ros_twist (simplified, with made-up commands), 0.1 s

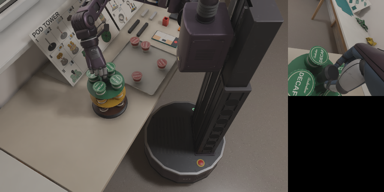R 417 88 226, -1 -1 -100, -39 92 0, 17, tips 13 18 105, 13 58 105, 6 38 59, -8 35 52, -18 34 47. Base. Camera 261 708 999, 0 -55 -83, -100 0 0

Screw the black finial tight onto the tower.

twist: {linear: {x: 0.000, y: 0.000, z: 0.000}, angular: {x: 0.00, y: 0.00, z: 0.00}}
gripper: {position: 0.023}
thumb: {thumb_x: -0.013, thumb_y: -0.013, thumb_z: 0.004}
index: {index_x: 0.004, index_y: 0.012, index_z: 0.000}
middle: {middle_x: 0.000, middle_y: 0.000, middle_z: 0.000}
ring: {ring_x: 0.000, ring_y: 0.000, ring_z: 0.000}
little: {little_x: 0.000, little_y: 0.000, little_z: 0.000}
cmd_vel: {linear: {x: 0.000, y: 0.000}, angular: {z: 0.00}}
